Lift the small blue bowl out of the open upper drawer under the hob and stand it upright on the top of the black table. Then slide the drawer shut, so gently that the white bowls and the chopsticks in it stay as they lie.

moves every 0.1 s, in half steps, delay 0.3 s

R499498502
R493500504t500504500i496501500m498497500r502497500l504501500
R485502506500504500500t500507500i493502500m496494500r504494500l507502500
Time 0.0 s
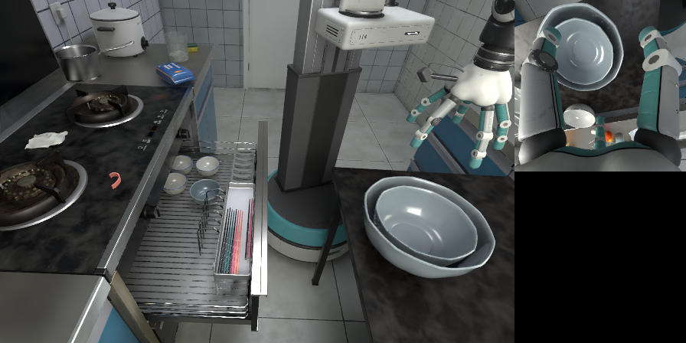C541 R606579378500600500595500531158t500410647i585472647m553573647r447573647l415472647e592451455

R472504510499508498500t500510500i491503500m494492500r506492500l509503500
R456508514498510499500t500510500i491503500m494492500r506492500l509503500
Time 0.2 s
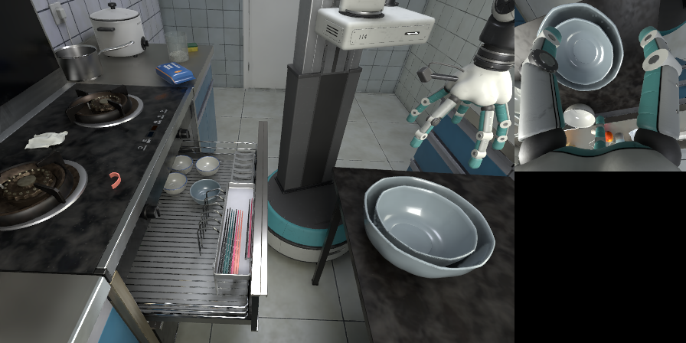C541 R605579379500600500595500532158t500411647i584472647m552572647r448572647l416472647e592451455

R437514519498516499500t500508500i491503500m494492500r506492500l509503500
R422518525498520499500t500506500i490503500m494492500r506492500l510503500
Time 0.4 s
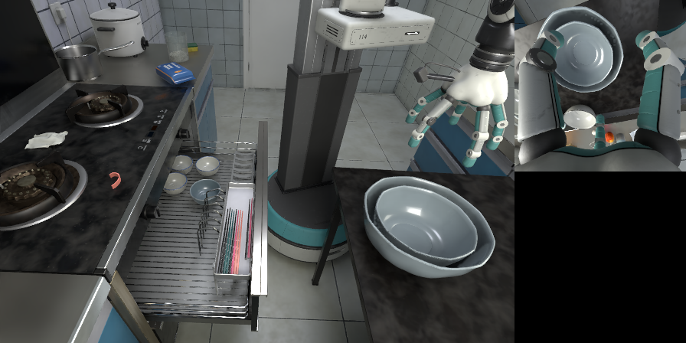C541 R602580379500600500596500529148t500418647i578474647m548566647r452566647l422474647e591450455

R410522528498522499500t500505500i490504500m494491500r506491500l510504500
R402522530497524497500t500506500i490504500m494491500r506491500l510504500
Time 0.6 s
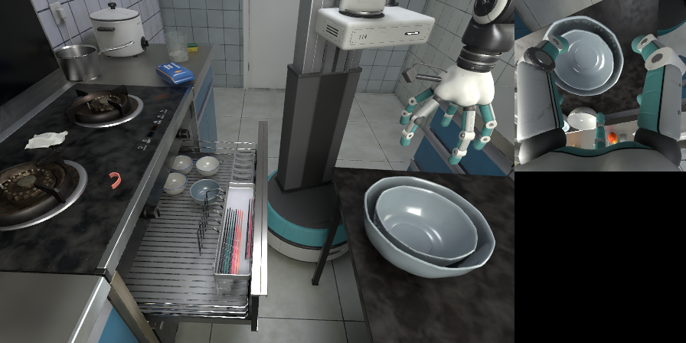C541 R596582381501600499597499523136t500424647i572476647m545561647r455561647l428476647e588450456

R400522530497526497500t500507500i490503500m494491500r506491500l510503500
R400524530498526499500t500507500i489503500m493491500r507491500l511503500
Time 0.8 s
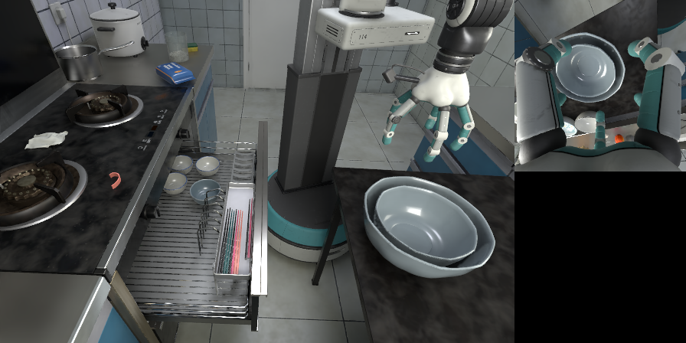C541 R586584384501600498599499515125t500427647i566478647m541556647r459556647l434478647e584449457

R402524530499524498500t500508500i489503500m493491500r507491500l511503500
R403524532499526498500t500508500i489504500m493491500r507491500l511504500
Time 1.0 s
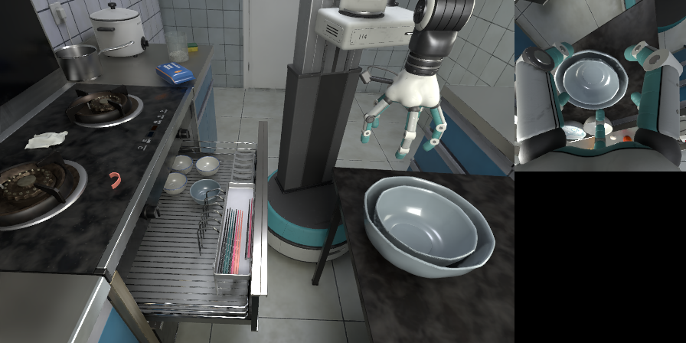C541 R575587387503600497600497505113t500432647i560481647m537551647r463551647l440481647e579449458

R401524534498526499500t500509500i489504500m493491500r507491500l511504500
R404526538498526499500t500508500i489504500m493491500r507491500l511504500
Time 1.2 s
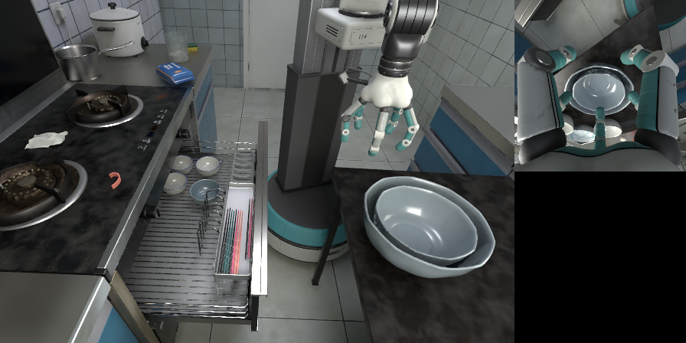C541 R565590391504600496600496496101t500436647i553482647m533545647r467545647l447482647e574449457

R407528539498526499500t500509500i493502500m496494500r504494500l507502500
R407528541498526499500t500510500i495502500m497495500r503495500l505502500
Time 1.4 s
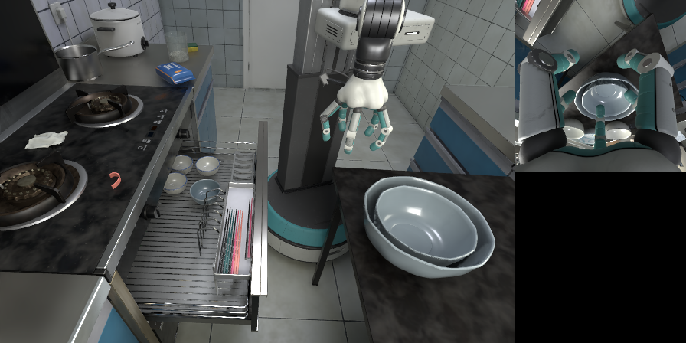C541 R554593394504600495599495485088t500442647i547485647m529540647r471540647l453485647e569450458

R409528547498526499500t500511500i496501500m497496500r503496500l504501500
R412528550498528499500t500506500
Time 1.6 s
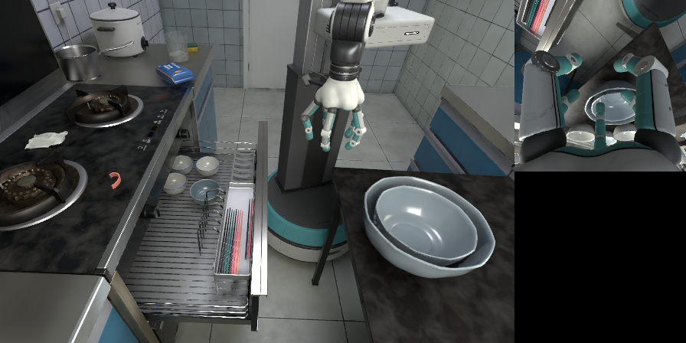C541 R544596398505600494597494476077t500447647i541487647m525535647r475535647l459487647e563451458

R414528552498528499500t500506500
R415530555498528499500t500504499i495502499m498497499r502497499l505502499
